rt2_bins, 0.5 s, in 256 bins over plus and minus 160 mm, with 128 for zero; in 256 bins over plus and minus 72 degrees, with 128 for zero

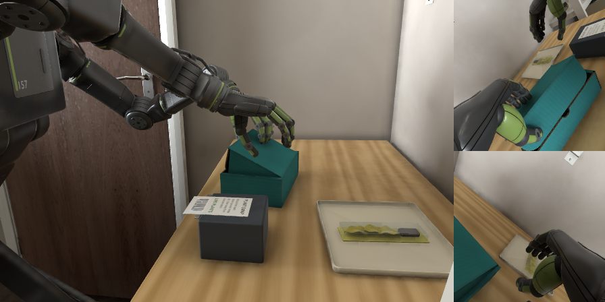R 619 -103 158, 35 7 -93, 94 2 35, 50, tips 15 14 124, 21 80 126, 4 79 125, -13 80 122, -27 82 110. L 594 117 112, 19 -19 -96, -69 67 -27, 57, tips 15 -13 124, 21 -86 126, 4 -83 125, -13 -81 122, -28 -82 109. Base. Camera 551 -797 347, -3 96 -28, 100 2 -3

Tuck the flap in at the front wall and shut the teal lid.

0 128 128 128 128 128 128 122 128 128 128 128 128 128 128 128 128 128 128 128 128 128 128 129 128 129 126 125 124 157 128 127 128 128 131 128 128 131 128 128 130 128 128 130 128 128 128 128
